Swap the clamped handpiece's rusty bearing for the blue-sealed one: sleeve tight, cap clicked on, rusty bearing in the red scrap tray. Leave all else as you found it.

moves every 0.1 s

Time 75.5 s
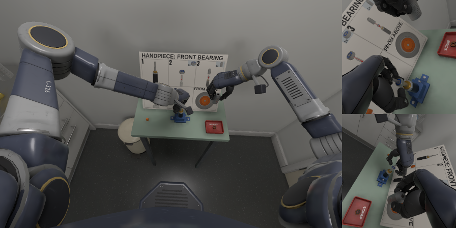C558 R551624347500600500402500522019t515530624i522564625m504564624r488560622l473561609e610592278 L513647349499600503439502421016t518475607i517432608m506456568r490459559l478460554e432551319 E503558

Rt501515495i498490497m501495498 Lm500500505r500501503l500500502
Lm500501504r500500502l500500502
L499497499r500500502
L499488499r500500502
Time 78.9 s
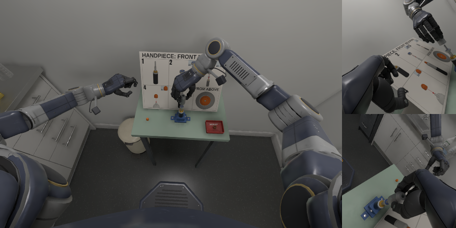C558 R514627348500600500405500470019t515530624i520564625m504564625r488560622l473561609e587588302 L457633366562570535439571466016t517475607i517431608m506456574r490460566l479461560e385579279 E503558

R501511499
R501514499
R501514499e499502499
R501511499
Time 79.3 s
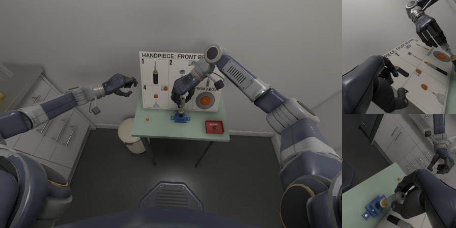C558 R514633348500600500405500470019t515530624i520564625m504564625r488560622l473561609e587590301 L457633366562570535439571466016t518475607i517431608m506456574r490460566l479461560e385579279 E503558

R501508499
R500509498
R500510498
R501512499t500515495i500491497
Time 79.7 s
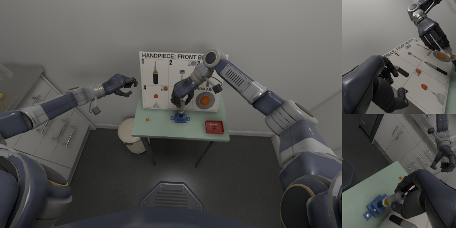C558 R514638348500600500405500470019t515530624i520564625m504564625r488560622l473561609e587592300 L457633366562570535439571466016t518475607i517431608m506456574r490460566l479461560e385579279 E503558

R501512499
R501510499
R501508499
R500506499
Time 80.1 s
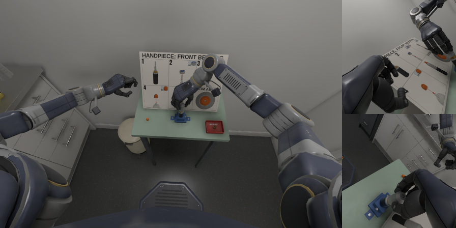C558 R514643348500600500405500470019t514530624i521564625m504565625r488560622l473561609e586594299 L457633366562570535439571466016t518475607i517431608m506456574r490460566l479461560e385579279 E503558

R500504498
R501502498
hold
hold
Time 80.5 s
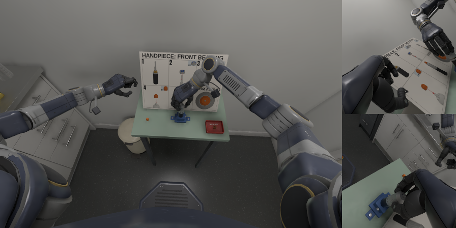C558 R514644348500600500405500470019t514530624i521564625m504564624r488560622l473561609e585594299 L457633366562570535439571466016t517475607i517431608m506456574r490460566l479461560e385579279 E503558

R500501499500523499500
R500501499500545499500e524516473
R500501499501551500500e518524468
R500501500501550500500e506528469
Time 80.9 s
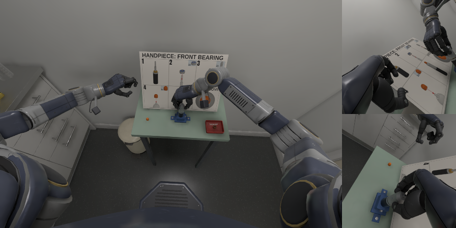C558 R514644348501600500405501531019t513530624i521564625m505565624r488560622l473561609e592601290 L457633366562570535439571466016t517475607i517431608m506456574r490460566l479461560e385579280 E503558

R499501500500549501500t503515496
R499501501500549501500
R499500501501550500500
R499500501501552500500
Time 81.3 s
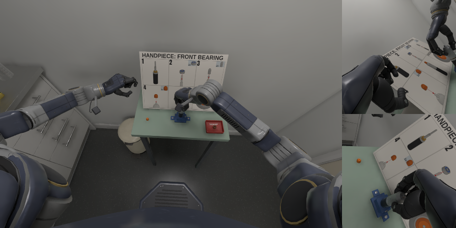C558 R513644348500600500452500588019t514530624i521563625m505564624r488560622l473561609e589611281 L457633366562570535439571466016t517475607i517431608m506456574r490460566l479461560e385579280 E503558

R500501501500553500500e467515504
R500501502500554500500
R501500502501554499500e460501521
R501500501501554499500t503517495i500493498m500496499
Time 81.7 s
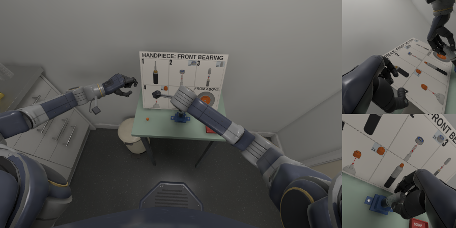C558 R513644349500600500531500595019t514529624i521563624m505564624r488560622l473561609e573616285 L457633366562570535439571466016t517475607i517431608m506456574r490460566l479461560e386579280 E503558

R501501502500554500500
R502500502500554500500t504516496e455487523
R502500500500540499500t502508498i499497499m500498499
R501500500500518499500t501500500i499500500m501500500
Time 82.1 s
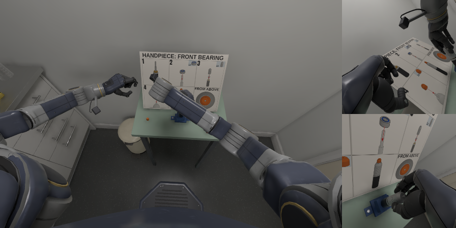C558 R514644349500600500583500556020t513529624i521563625m504565625r488560622l473561609e556612293 L457633366562570535439571466016t518475607i517431608m506456574r490460566l479461560e386579280 E503558

Rt500498500i500502500m500501500r500502500l500502500
R502500500500501500500t501497500i500503500m500502500r500504500l500504500
R501500499t501497500i500503500m500503500r500504500l500504500
Rm500502500
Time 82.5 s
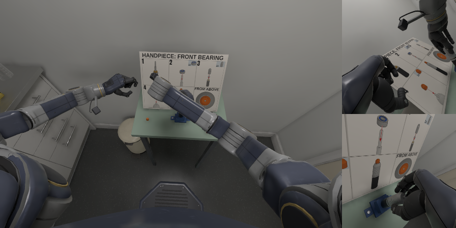C558 R513644349500600500584500555027t513525624i521566625m504567625r488563622l473565609e555611293 L457633366562570535439571466016t517475607i517431608m506456574r490460566l479461560e386579279 E503558

hold
R501499499500486500500t501499500i500501500m500501500r500507500l500507500
R502499499500464500500i500502500r500506500
R503500498500451500500l500505500e543510481
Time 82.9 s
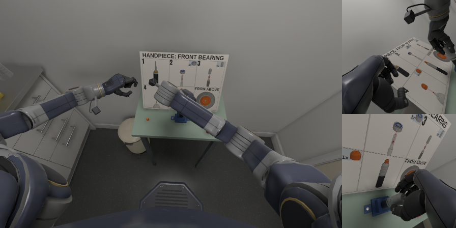C558 R514644349500600499559500581029t514524624i521568625m504568625r488569622l473571609e561614290 L457633366562570535439571466016t517475607i517431608m506456574r490460566l479461560e386579279 E503558

R502500497500448501500
R501500498500448501500i500501501m500501501e542505478
R500499499501447500500
R501499499500447500500e537493487
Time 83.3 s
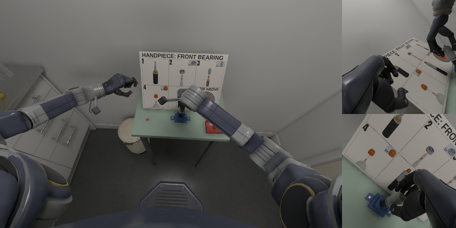C558 R513644349501600500482500598031t515524624i521569626m504569626r488570622l473572609e579616282 L457633366562570535439571466016t517475607i517431608m506456574r490460566l479461560e385579279 E503558

R501499498500447501500
R502499499500449501500
R502499499500451501500
R502499500499452501500
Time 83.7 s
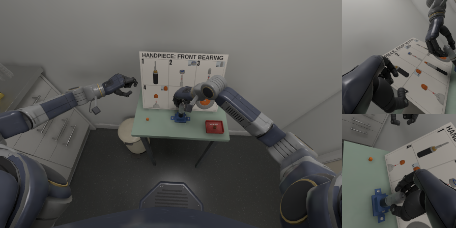C558 R514644349501600500418501557031t515524624i521569626m504569626r488570622l473572609e591608282 L457633366562570535439571466016t517475607i517431608m506456574r490460566l479461560e385579279 E503558

R501499500499453501500
R500498500500452501500
R500498499500449501500
R500498499499448500500
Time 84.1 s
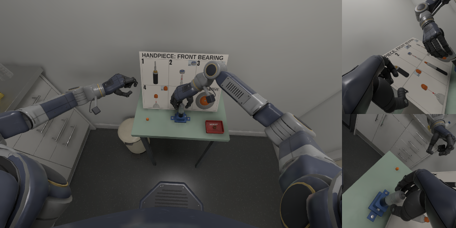C558 R514644349501600500401501485031t515524624i521569626m504569626r488570622l473572609e588599294 L457633366562570535439571466016t517475607i517431608m506456574r490460566l479461560e385579279 E503558

R500498499500448500500e465472538
R500499499500447501500
R501499498500447500500
R500498498500454500500t500505500i500494500m500494500r500494500l500495500
